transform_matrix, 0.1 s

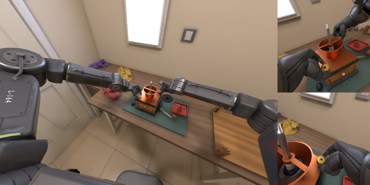R 610 -51 129, 8 43 -90, 98 -19 0, 10, tips 11 23 104, 13 55 105, 6 38 53, -8 34 49, -18 33 44. L 539 83 130, -14 -41 -90, -95 31 1, 9, tips 13 -24 104, 13 -56 105, 6 -37 54, -8 -34 49, -18 -33 44. Base. Camera 135 14 574, 70 13 -70, 18 -98 0
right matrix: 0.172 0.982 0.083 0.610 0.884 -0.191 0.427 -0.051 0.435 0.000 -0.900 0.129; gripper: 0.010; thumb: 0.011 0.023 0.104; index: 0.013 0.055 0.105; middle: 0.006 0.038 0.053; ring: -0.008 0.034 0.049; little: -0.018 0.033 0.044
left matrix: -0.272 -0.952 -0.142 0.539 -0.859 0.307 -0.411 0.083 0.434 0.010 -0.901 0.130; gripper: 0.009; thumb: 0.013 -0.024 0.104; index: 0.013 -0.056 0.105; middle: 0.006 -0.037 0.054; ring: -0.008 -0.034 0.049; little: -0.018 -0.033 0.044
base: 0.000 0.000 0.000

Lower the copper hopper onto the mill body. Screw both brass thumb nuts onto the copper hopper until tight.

right matrix: 0.093 0.995 0.038 0.611 0.896 -0.101 0.432 -0.050 0.433 -0.006 -0.901 0.129; gripper: 0.009; index: 0.013 0.057 0.105; middle: 0.005 0.037 0.054; ring: -0.008 0.034 0.050
left matrix: -0.194 -0.976 -0.100 0.540 -0.881 0.218 -0.420 0.083 0.432 0.007 -0.902 0.130; middle: 0.006 -0.037 0.055; little: -0.018 -0.033 0.045
base: 0.000 0.000 0.001
